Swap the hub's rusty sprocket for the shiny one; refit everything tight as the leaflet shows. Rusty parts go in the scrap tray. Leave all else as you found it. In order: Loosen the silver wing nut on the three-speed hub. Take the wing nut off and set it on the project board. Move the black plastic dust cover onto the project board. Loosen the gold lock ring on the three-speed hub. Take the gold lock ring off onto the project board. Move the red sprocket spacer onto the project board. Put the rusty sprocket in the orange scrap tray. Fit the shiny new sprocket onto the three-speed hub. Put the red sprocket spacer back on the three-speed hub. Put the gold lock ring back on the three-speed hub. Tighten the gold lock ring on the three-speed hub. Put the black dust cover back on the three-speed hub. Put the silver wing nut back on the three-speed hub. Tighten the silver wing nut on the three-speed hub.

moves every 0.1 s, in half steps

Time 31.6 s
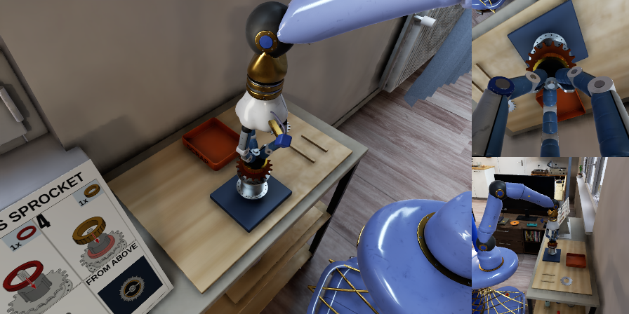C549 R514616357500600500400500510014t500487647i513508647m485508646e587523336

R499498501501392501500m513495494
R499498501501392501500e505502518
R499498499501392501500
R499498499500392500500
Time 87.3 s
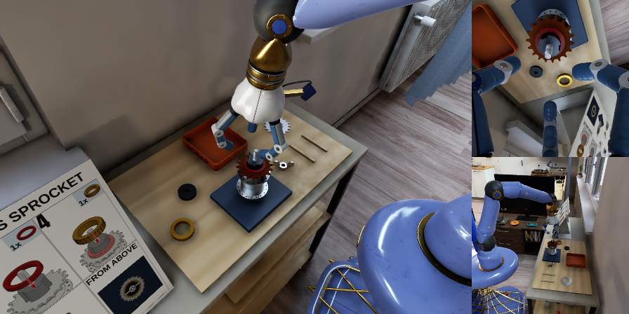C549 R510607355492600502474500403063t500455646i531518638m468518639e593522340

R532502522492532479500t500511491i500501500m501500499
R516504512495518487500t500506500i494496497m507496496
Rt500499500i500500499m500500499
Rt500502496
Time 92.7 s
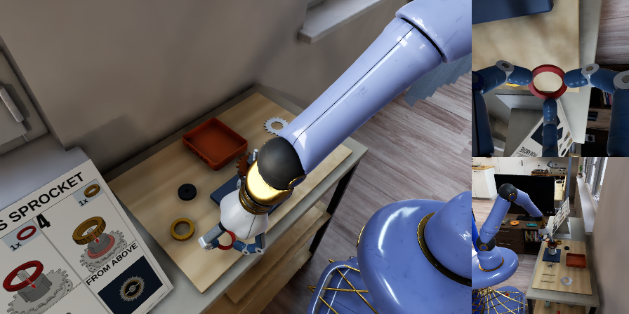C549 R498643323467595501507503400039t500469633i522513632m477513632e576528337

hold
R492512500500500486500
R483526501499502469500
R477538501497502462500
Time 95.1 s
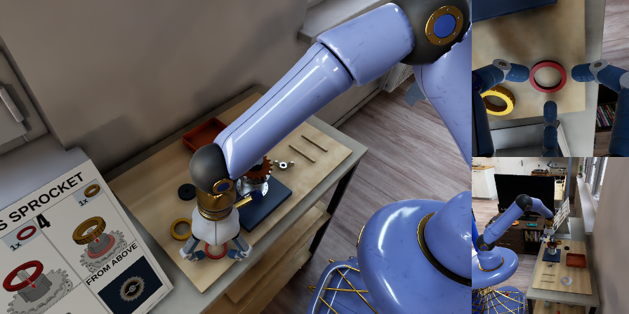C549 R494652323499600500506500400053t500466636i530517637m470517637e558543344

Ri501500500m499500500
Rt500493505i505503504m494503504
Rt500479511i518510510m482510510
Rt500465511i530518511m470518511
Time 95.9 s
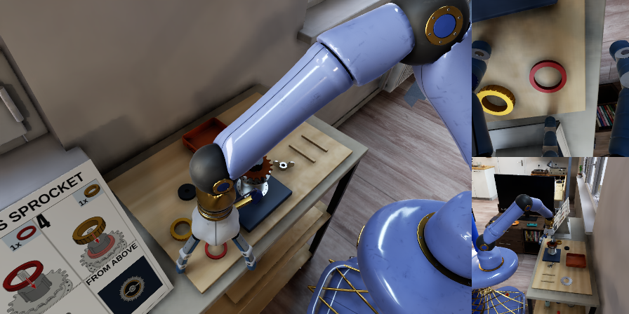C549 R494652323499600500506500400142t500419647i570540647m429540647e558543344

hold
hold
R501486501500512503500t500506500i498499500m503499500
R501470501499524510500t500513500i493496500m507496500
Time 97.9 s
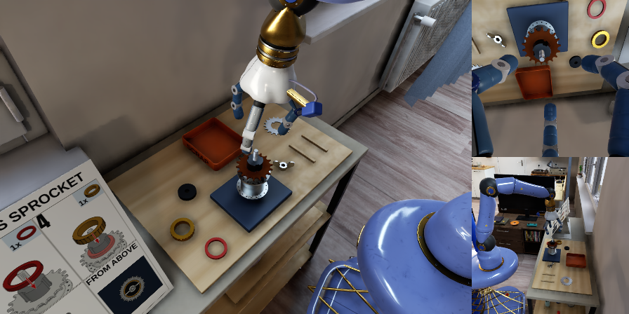C549 R513600356492600502401492488083t500450646i543525647m457525647e596520332

R508558518492534482500m499501500
R503542506495528487500
R501522501498516493500
hold
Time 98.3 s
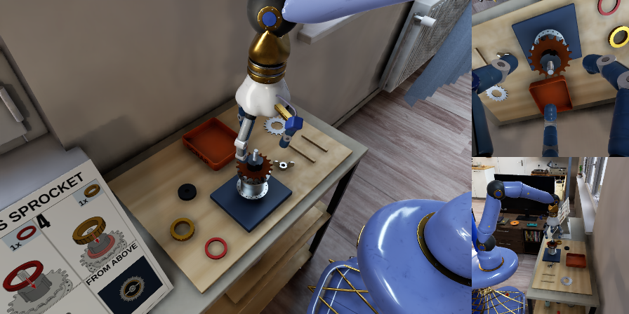C549 R514608357500600500400500505084t500450646i543525647m457525647e589523337

hold
hold
R499518501500502500500
R499536501
R499546501500504500500e492508514
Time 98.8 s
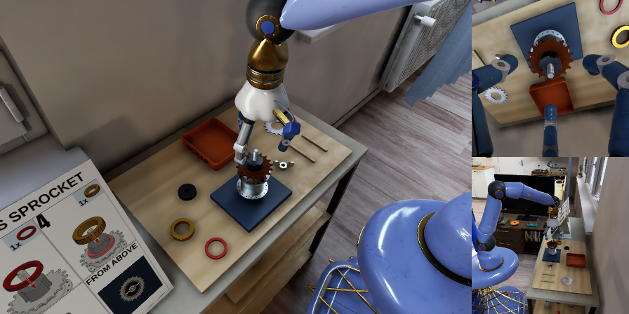C549 R513612357500600500400500506084t500450646i543525647m457525647e588523338

R501548501e491508516
R501546501501502501500
R500538500
R500528500
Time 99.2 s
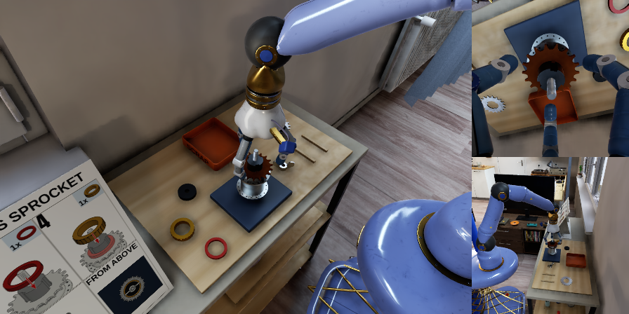C549 R514622357500600500400500508084t500450646i543525647m457525647e586525341

R500518500
hold
hold
hold
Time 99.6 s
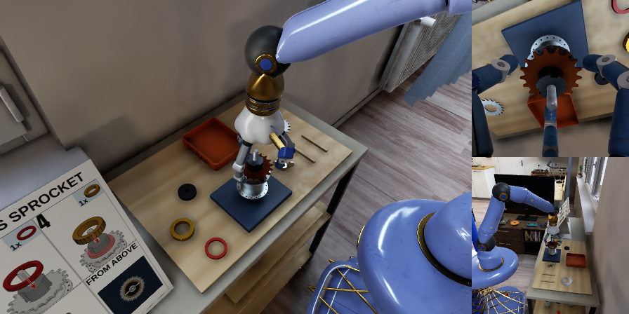C549 R514624357500600500400499508084t500450646i543525647m457525647e585525341

Rt500505500i496498500m504497500
hold
Rt500505500i496498500m504497500
Rt500505500i496497500m504498500
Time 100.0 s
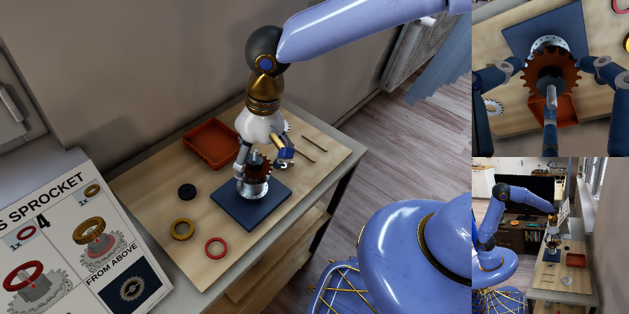C549 R514624357499600500400499508075t500455646i540523647m461522647e585525341

Rt500505500i496497500m505498500
Rt500505500i496497500m505498500
Rt500505500i495497500m505497500
Rt500499500i499500500m505497500
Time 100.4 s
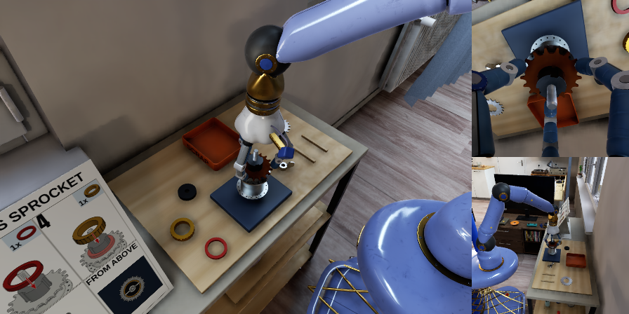C549 R514624357499600500400499508065t500460647i536520647m466520647e585525341

Rt500501500i499499500m501499500
Rt500505499i494497498m505497498
R500502500t500509498i489494497m509494497
Rt500509498i488494497m511494497
Rt500507498i488494497m511494497
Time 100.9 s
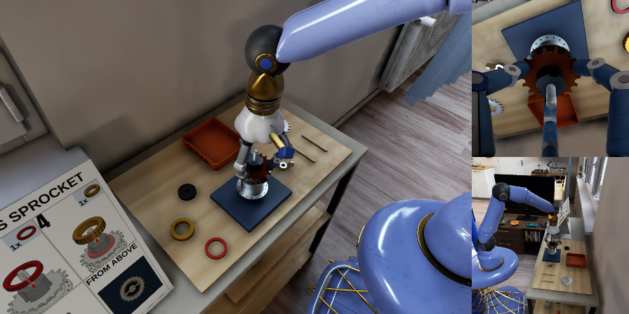C549 R513624357500600500400499508058t500464646i534519646m468518646e585525341

Rt500507499
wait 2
R500496500
R500490500
R500482500
R500476500
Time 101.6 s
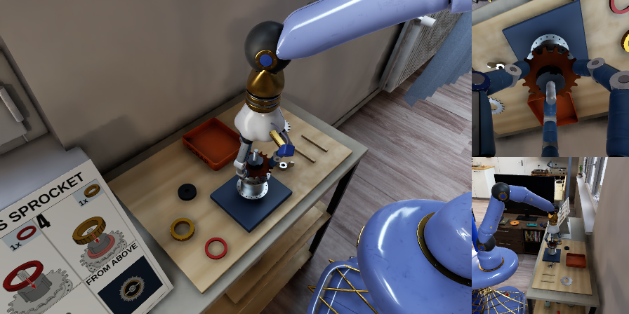C549 R513622357500600500400500508058t500464646i533519646m468518646e586525341

R500466500
R500456503
R496446510499502501500
R488444524502502504500
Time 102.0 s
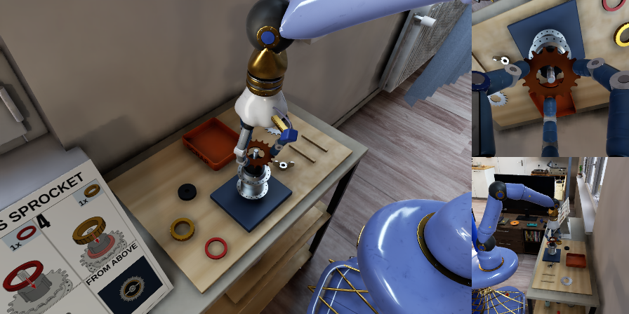C549 R513613358499600500400499508058t500464646i533519646m468518646e588523339

R476466552509504517500
R466494577514506529500
R462512587517508535500
R460522589519508535500
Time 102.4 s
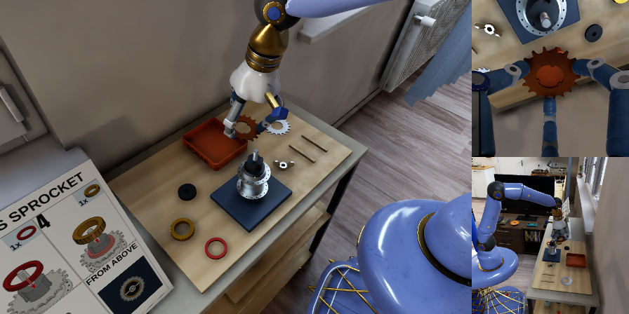C549 R506610373482598509403481511058t500464646i533518646m468518646e590523340

R459530585515508525500
R460540583509510517500
R461552579504510507500
R465560572501508501500
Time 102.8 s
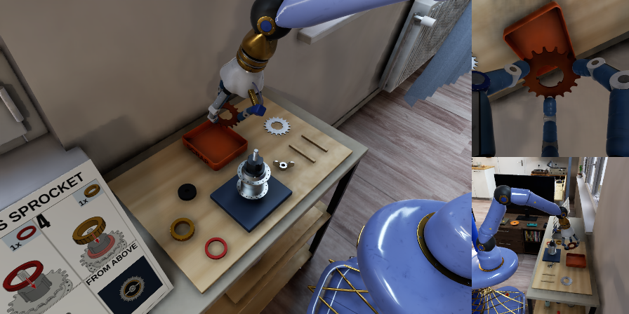C549 R497618391471594517406468516058t500464646i533518646m468518646e584528349

R470568555499508499500
R481570540497508497500
R488558522496506496500
R495542509497506497500
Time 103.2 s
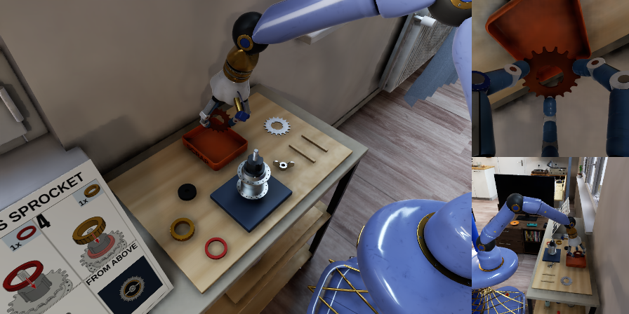C549 R493632400475595516407471521058t500464646i533518646m468518646e575537357

R499520501
R500506500499500501500
hold
R500500500500500500500
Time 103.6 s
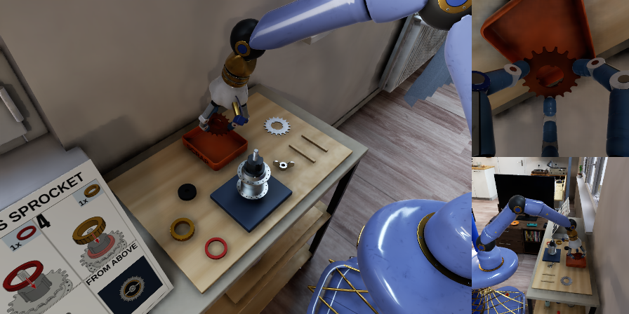C549 R492635401475595515407472523058t500464646i533518646m468518646e574539359

hold
R500502500499502499500
R499516499491506486500
R498532496482510475500
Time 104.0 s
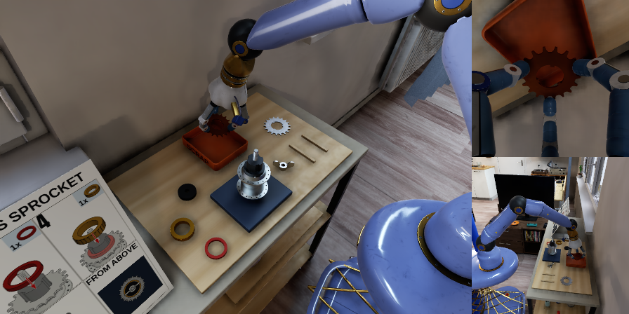C549 R493636400479597513406476526058t500464646i533518646m468518646e571541359

R497546494481510474500
R498548496485510478500
R497544497491506486500
R499538499
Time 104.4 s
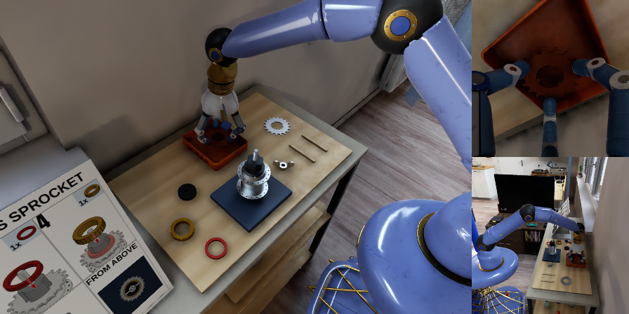C549 R492646399496600503406495534058t500464646i533518646m468518646e562552364

R501526501
R501516501
R500508500
hold
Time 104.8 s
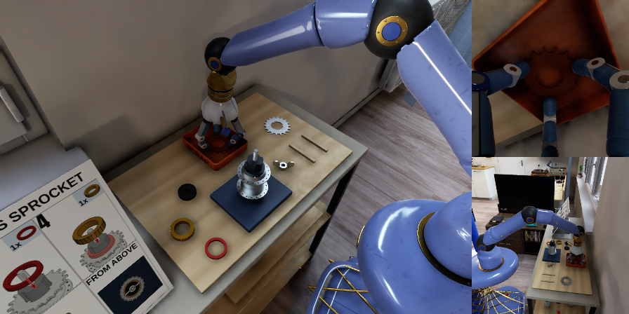C549 R493650399496600503406495534058t500464646i533518646m468518646e561554365

hold
R500500500i489494497
R500498500t500503499i493497499m506497499
R500496500t500495500i501501500m498502500
R500492500t500490500i506504500m492505500
R500480500t500489500i508505500m491506500
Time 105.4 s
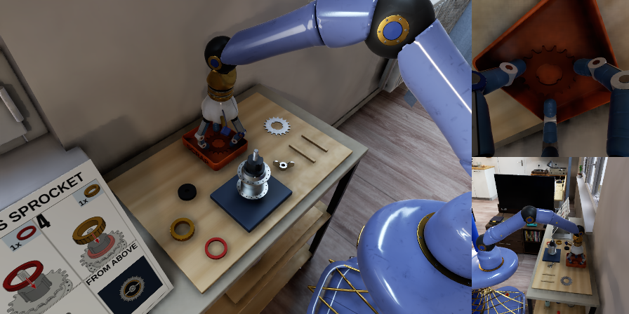C549 R493649399496600503406495534068t500457646i536520646m464520646e561553364

R501470501t500494500i506504500
R509456503501498501500e520480499
R521450506504498504500t500498500i502502500m498502500
R551460518513494515500t500496500i504502500m497502500
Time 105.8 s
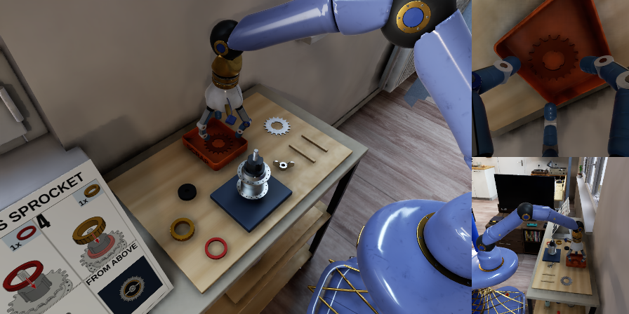C549 R496640401492600506406491532079t500453646i541524646m459524646e566548363

R581478527522490526500
R600488531528488526500
R601494532527488518500
R599498532519486504500
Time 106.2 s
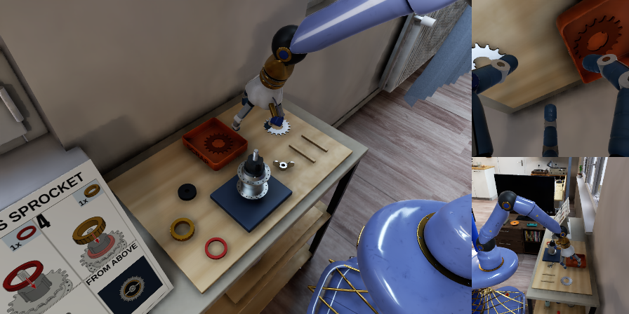C549 R516638408475594523406471519084t500450646i544525646m457525646e585532357

R594500534511486494500
R587504533508488491500
R579506527507488490500
R557508521505490491500
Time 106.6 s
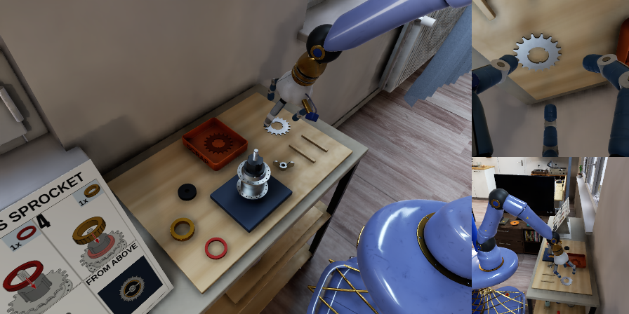C549 R535639414478594526403475508084t500450646i544525646m457525646e595528356

R537508513503492494500
R519506507
hold
hold
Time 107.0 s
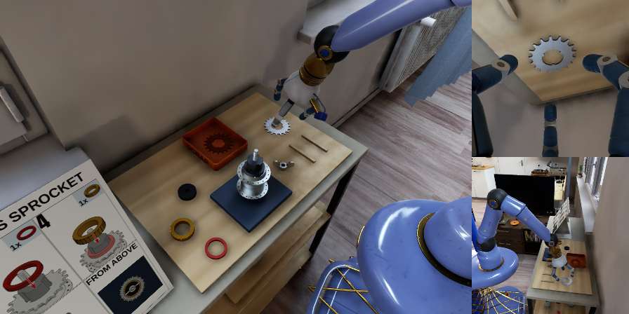C549 R538640415479594526403477505084t500450646i544525646m457525646e597528356

hold
R492514506486502489500
R485530513473506480500
R479540516468506475500
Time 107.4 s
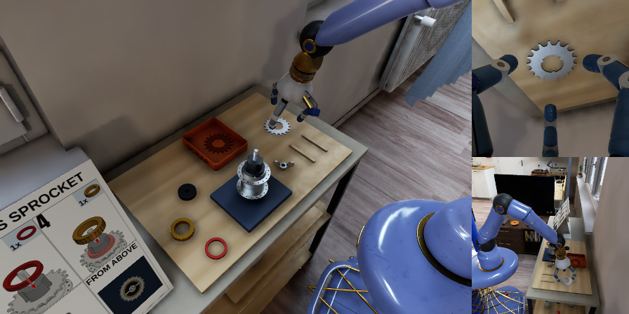C549 R536644417489598514401488510084t500450646i544525646m457525646e593532363

R482538513468506475500
R489536509478504482500
R495532506488502492500
R497522500
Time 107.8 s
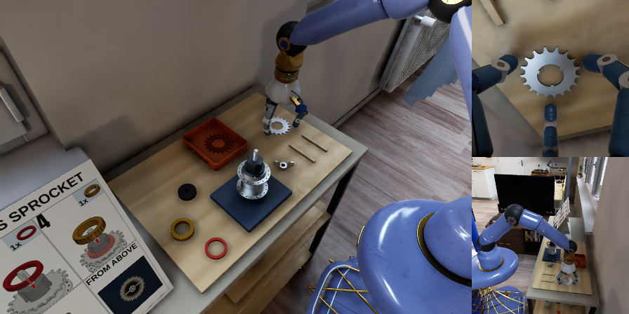C549 R535651418500600500401500513084t500450646i544525646m457525646e586543373

R500514500
R500508500
Rm499500501
Rt500500501
Ri500501501
Rt500503501i497499501m502499501
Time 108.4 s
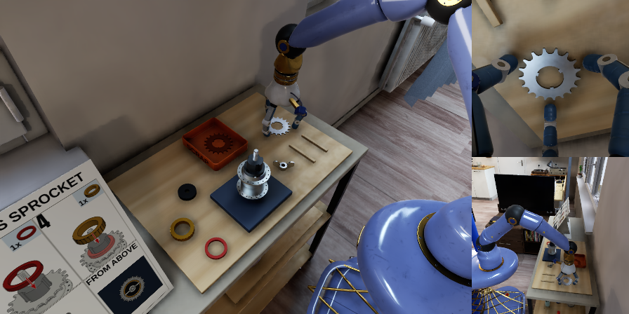C549 R534652418500600500401500513084t500450647i544525646m457525646e585544374

Rt500505500i495498500m504498500
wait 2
Rt500505500i496497500m504497500
Ri496497500
Rt500505500m500499500
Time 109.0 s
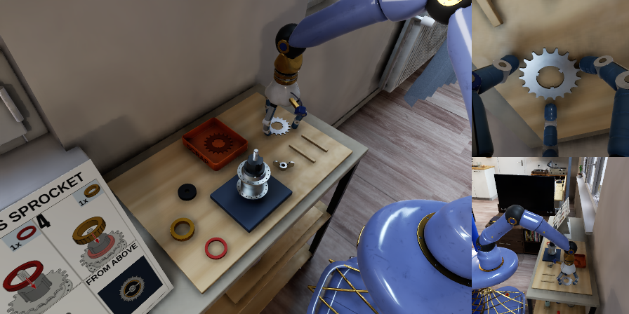C549 R534652418500600500401500513079t500451647i539523646m458525647e585544374

Rt500505500i496498500
Ri496498500
Rt500505500
Rt500505500i496497500
hold
Rt500505500i496497500
Ri496497500
hold
Rt500505500i496497500
Rt500501500
hold
Ri495497500
Rt500501500
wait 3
Ri498500500
Rt500504499i495497499m505498500
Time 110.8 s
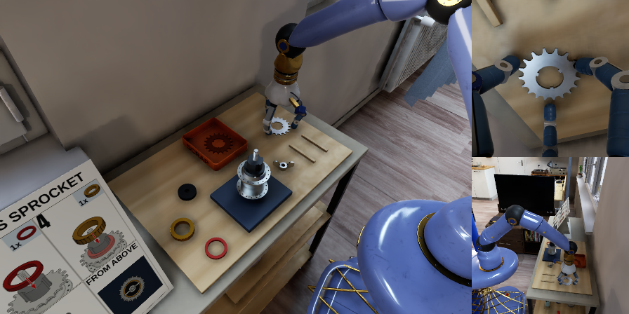C549 R534652418500600500401500513076t500452647i536521647m457524646e585544374

Rt500508499i490495498m510495499
Rt500509499i488494498m512494499
Rt500507499i490495498
Rt500506500
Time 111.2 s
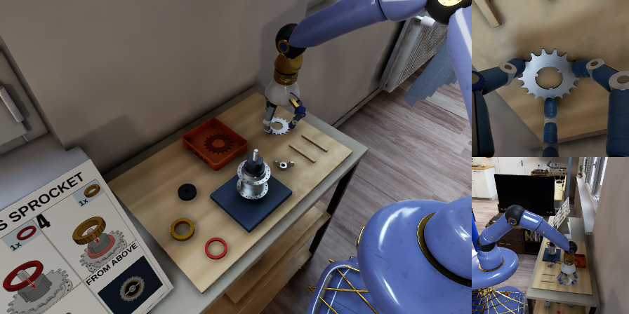C549 R534652418500600500401500513062t500459646i532518646m466520646e585544374

Rt500506499i491495498m504497499
Rt500506499i490494498m505497499
R501504501m505497499
R503500503
R503494503i490494498
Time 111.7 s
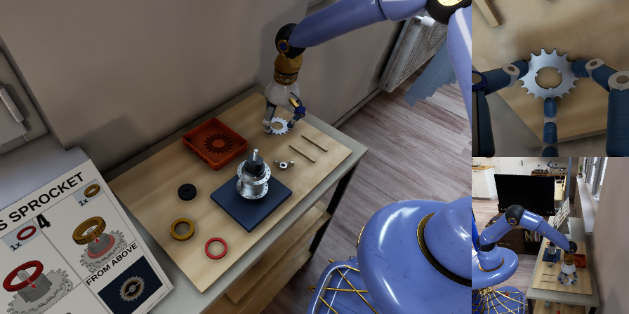C549 R534652418500600500401500513058t500463645i531518646m467519645e585544374

R501486501
R500478500501498501500
R500470497507494504500
R501460496512488508500
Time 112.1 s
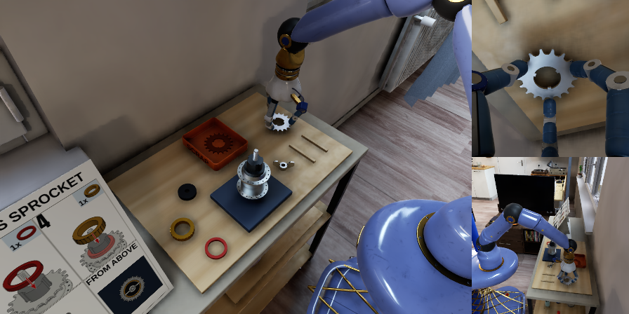C549 R534648418499600502401498512058t500462646i530517646m466518646e587541372

R500442489517484514500m506498499
R497428480523482516500
R490416463523478516500
R486412448522476515500
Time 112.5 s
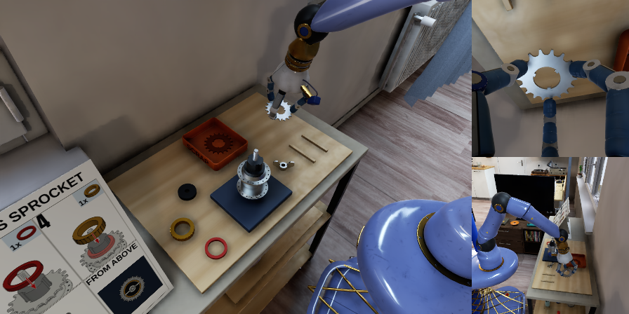C549 R533633414486598516401487496058t500462646i529516646m466519646e595529359

R482416434516476512500
R476426423512476508500
R471438415506474503500
R469448408499474499500
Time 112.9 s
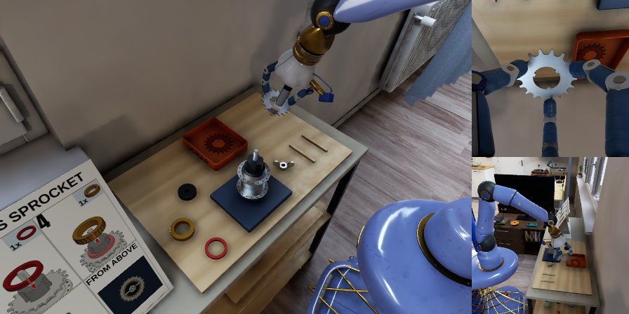C549 R528616398476594523405481476058t500462646i529516646m466519646e601521341

R467458403493474493500
R466466402490474488500
R463474399487474482500
R463482399484476476500
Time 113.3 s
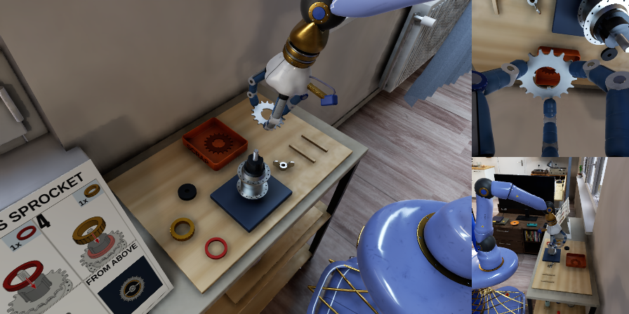C549 R520609376480597513410487459058t500462646i529516646m466519646e601520334

R465492409484478474500e462514538
R469500422485480475500
R479510444489482479500
R488514464492486485500
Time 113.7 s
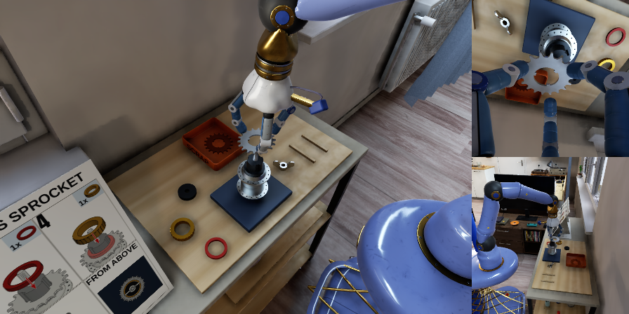C549 R514608359497600502415499447050t500464645i524514645m470517645e593523341

R494512483496492493500t500507499i492496498m507496499
Rt500499502i502502503m499500502
R500500500t500501502i500501503m501499502
Rt500502501i500500502m501499501
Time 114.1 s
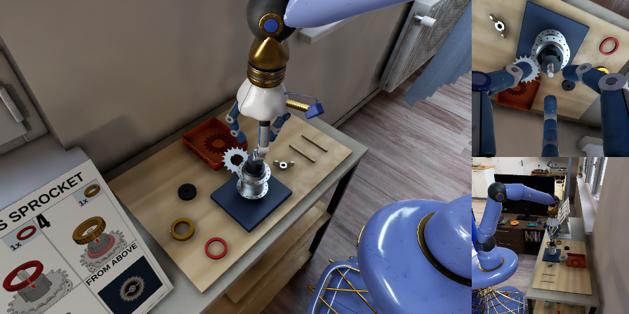C549 R514610357500600500417500444045t500466646i522513646m472516646e590524343

Rt500505500i496498500m504498500
Rt500505500i496497500m504498500
Rt500505500i496497500m504498500
Rt500505500i496497500m504498500
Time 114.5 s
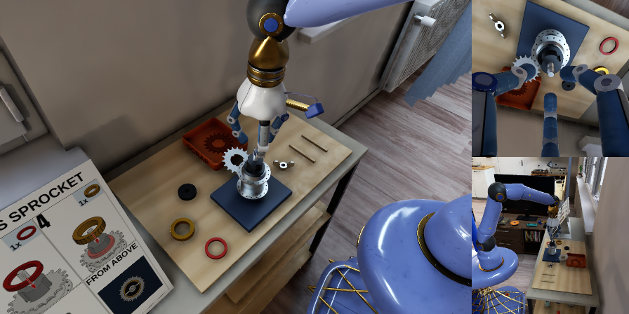C549 R514610357500600500417500444035t500472647i518510647m477514646e590524343

Rt500505500i496498500m504498500
Rt500505500i496498500m504498500
Rt500505500i495498500m504498500
Rt500505500i495497500m504498500
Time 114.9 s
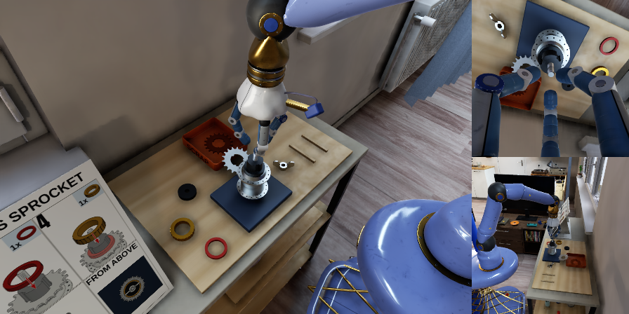C549 R514610357500600500417500444023t500479647i513508647m481511646e590524343

Rt500505500i495497500m504498500
Rt500505500i495497500m504498500
Rt500505500i495497500m504497500
Rt500505500i495497500m504497500
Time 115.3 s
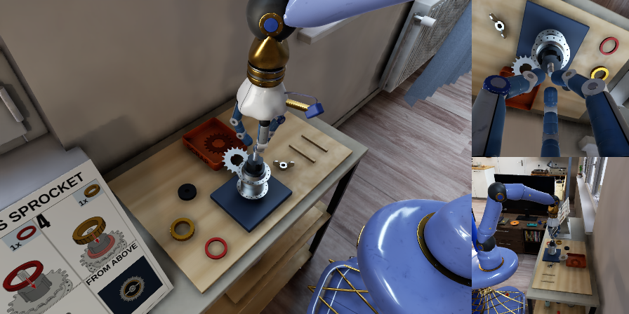C549 R514610357500600500417500444011t500485647i508505647m486509646e590524343

Rt500505500m504497500
Rt500505500i497498499m504498500
Rt500501500i502501500m502499500
R500490500501494501500t500493500i510506500m496502500
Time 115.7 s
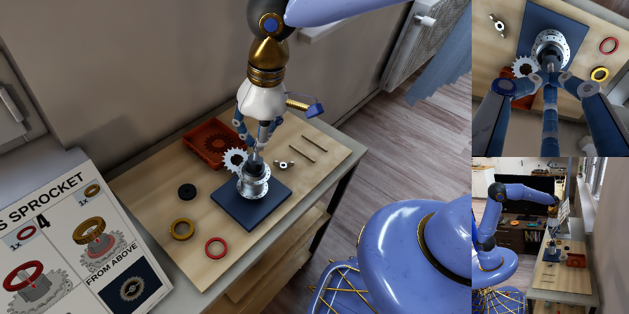C549 R514610357500600500417500444003t500490647i505503647m490506647e590524343

R500476503503488506500t500487500i515508500m490506500
R499468510505482513500t500483500i518510500m486508500
R495464517509478517500t500483500i517510500m484509500
R492470529512476519500t500483500i517510500m484509500
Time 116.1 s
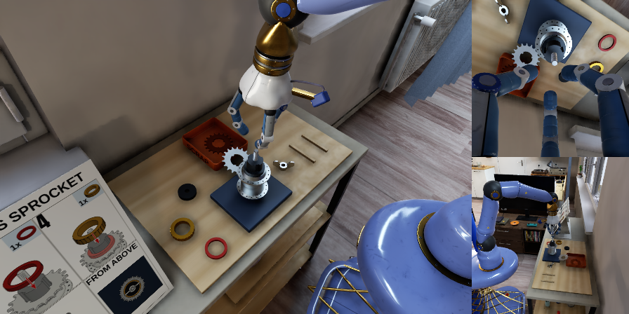C549 R513604359492600504425496434038t500472647i523513647m477513647e595522339

R488480536513474521500t500483500i516509500m484509500
R487494540515472519500t500483500i516509500m484509500
R487506540519470518500t500487500i513507500m488507500
R488518539517468514500
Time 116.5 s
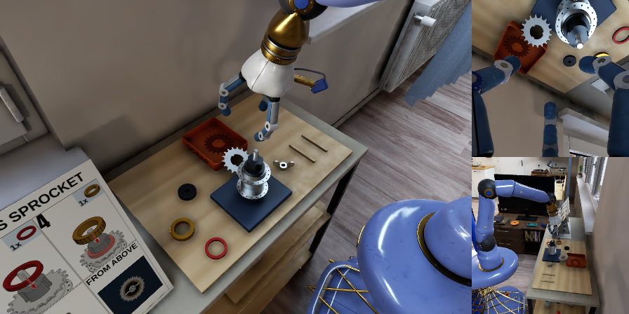C549 R510602368476596511442495419081t500451647i542524647m458524647e599520336

R490526534517468508500m496502500
R490532531514468502500
R491536527513468498500
R492540523513470495500
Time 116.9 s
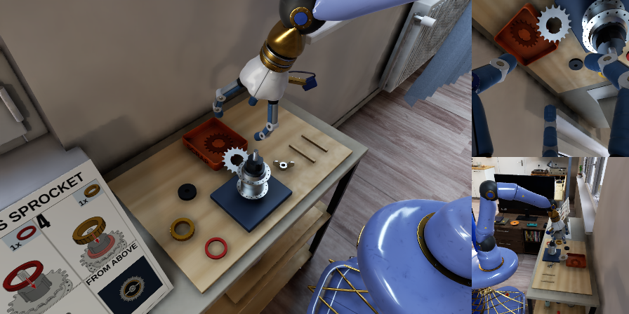C549 R507609375471595514464503407088t500448647i545526647m455526647e598522341

R493542516514470494500
R493542513514470491500
R495542514512470490500
R495544511511472488500
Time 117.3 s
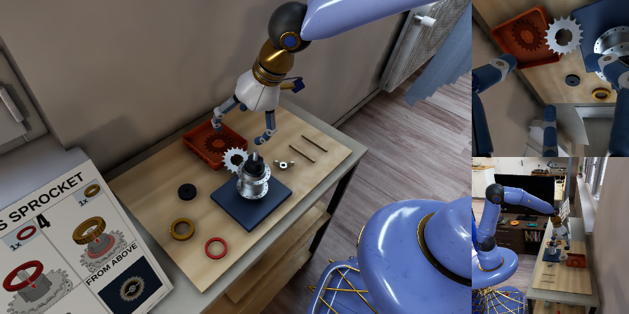C549 R506618379473595517488514402088t500448647i545526647m455526647e594525348

R497544509510474487500
R497546506510476487500
R499546504508478488500
R499542501507480490500
